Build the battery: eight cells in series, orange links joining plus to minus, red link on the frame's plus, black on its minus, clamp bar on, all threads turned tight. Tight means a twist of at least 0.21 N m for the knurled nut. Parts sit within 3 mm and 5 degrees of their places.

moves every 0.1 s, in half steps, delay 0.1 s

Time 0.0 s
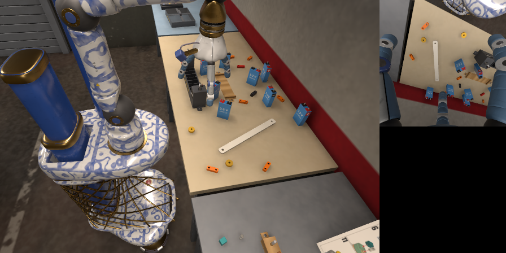C548 R513595380500600501493499600142t500418647i571541647m429541647e435551390

hold
R500494500
R500482500e500482500
R500468500e500464500
R500456500e500456500
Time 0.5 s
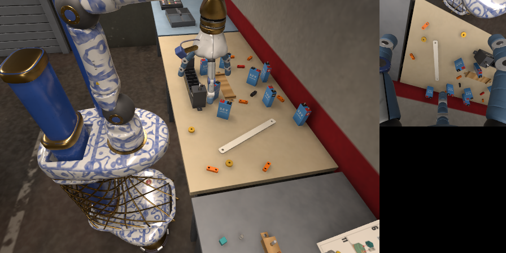C548 R513592380500600501493499600142t500418647i571541647m429541647e435549390

R500446500e502458501
R500450500e502460501
R500462500e500462500
R500464500e500460500
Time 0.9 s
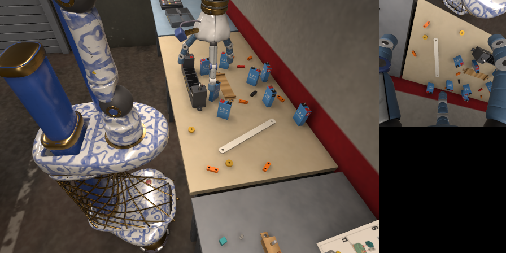C548 R513582380500600501493499600142t500418647i571541647m429541647e435540390

R500460500e500460500
R500462500e500460500
R501474498e498460499
R501488498
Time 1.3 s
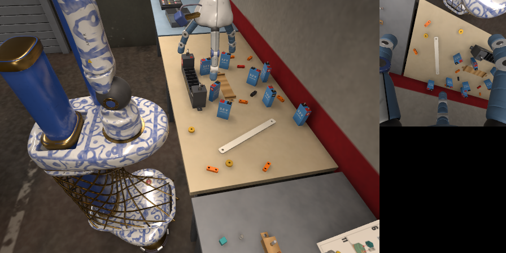C548 R513573380500600501493499600142t500418647i571541647m429541647e435531390

hold
hold
hold
hold
R508506500500504500500t500505500i495497500m505497500
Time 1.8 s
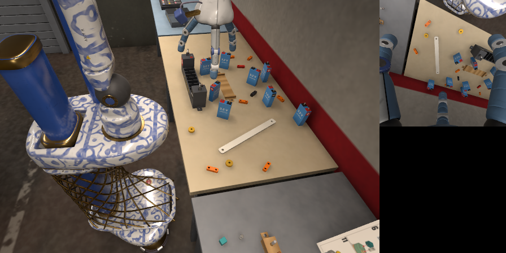C548 R513573380500600501493499600142t500418647i571541647m429541647e435528390

R520516502501510498500t500511500i491495500m509495500
R539532503501518498500t500511500i490494500m510494500
R553546504501526498500t500509499i491495499m509495499
R572560505501534496500t500507500i491495500m509495500
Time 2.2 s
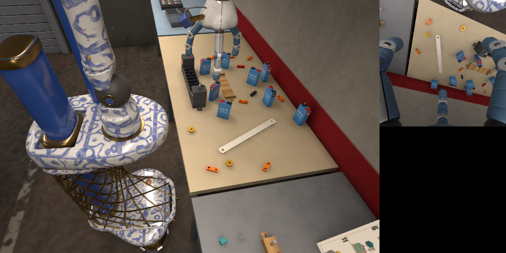C548 R518577381500600501501499600127t500428647i562536647m438536647e438528390

R582568506502540494500t500505500i490494500m510495500
R586572505502544494500t500506500i490494500m510494500
R588574506502544494500t500507500i490494500m510494500
R588572506502542492500t500508500i491495500m509495500
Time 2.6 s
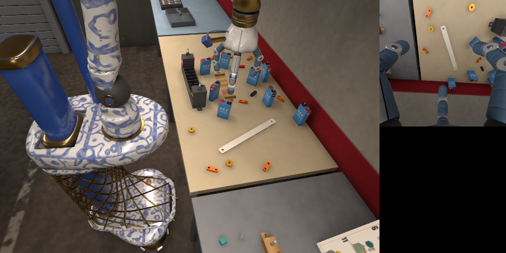C548 R535591382503600501530498595103t500437647i550529647m450529647e453529390

R588574506502544492500t500508500i496498500m504498500
R588574506504544493500t500508500i497498500m503498500
R588572508504542493500t500504500i499500500m500499500
R588574506504544493500t500503500i490494499m510494499
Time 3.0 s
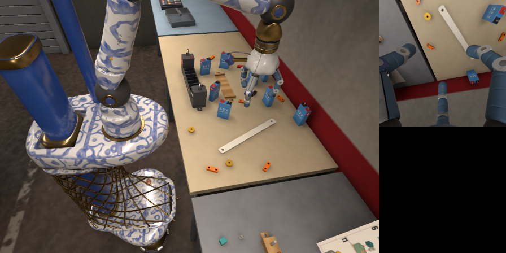C548 R554608383506600501559495581086t500447647i543525647m457525647e471534391

R588574506504544493500i499499500m501499500
R588574506504542493500t500504500i497498500m504498500
R588574508506542493500t500503500i504502500m496502500
R590574506506544493500m497502500
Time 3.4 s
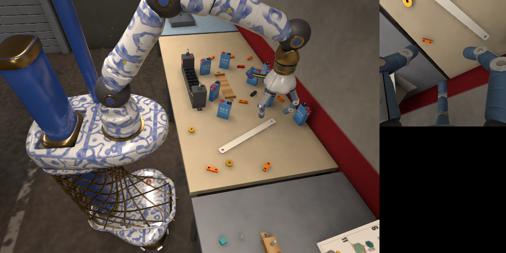C548 R574624384510600501582491557077t500450647i539522647m461522647e489544392

R588574506506544493500
R584570506507540492500
R580566505506538493500
R566552503506532495500
